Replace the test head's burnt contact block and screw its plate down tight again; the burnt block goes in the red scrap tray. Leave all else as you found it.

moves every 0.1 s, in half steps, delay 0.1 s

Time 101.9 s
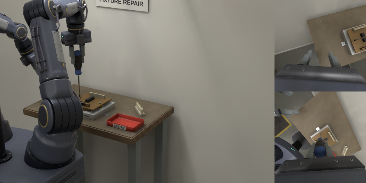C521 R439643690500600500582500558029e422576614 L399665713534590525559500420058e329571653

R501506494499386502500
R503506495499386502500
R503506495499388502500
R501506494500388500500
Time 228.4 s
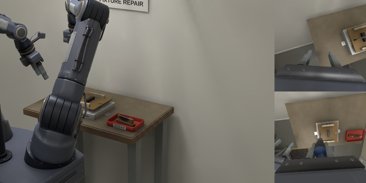C521 R440643690499600501584501446029e462578615 L398665713534591525559500420058e328571654

R500508496500614500500
R500508496500616500500
R500508496499616502500
R500508496499614502500e470490496
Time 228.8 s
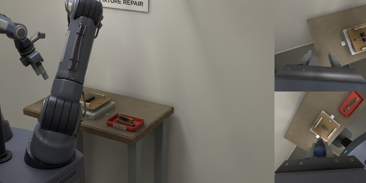C521 R440643690500600500506500400029e458575613 L398665713534591525559500420058e328571654

R500508496500614500500
R498508496500616500500
R498508496500614500500
R498508496500614500500
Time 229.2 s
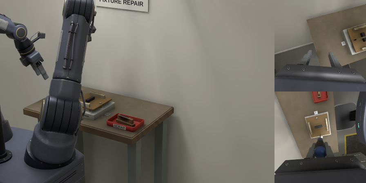C521 R440643689500600500431500428029e452573612 L398665713534591525559500420058e328571654

R498508496500616500500
R498508496500614500500
R498508499500614500500
R498508499500616500500
